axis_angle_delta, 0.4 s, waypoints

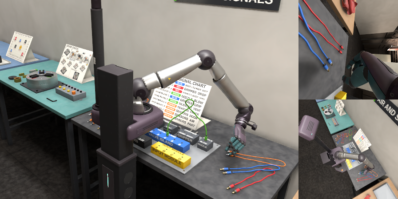R 300 -398 912, -52 38 -76, -59 -81 0, 13, tips 15 27 124, 15 67 126, 6 43 74, -10 40 66, -21 39 59. Base. Camera -897 -923 1726, 68 61 -40, 67 -74 2

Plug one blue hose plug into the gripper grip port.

position: -0.6 -0.2 -5.6; rotation: 0.43 0.61 -0.67 5.1; gripper: 1.2; thumb: 0.0 0.0 0.0; index: 0.0 0.0 0.0; middle: 0.0 0.0 0.0; ring: 0.0 0.0 0.0; little: 0.0 0.0 -0.1
base: 0.0 0.0 0.0
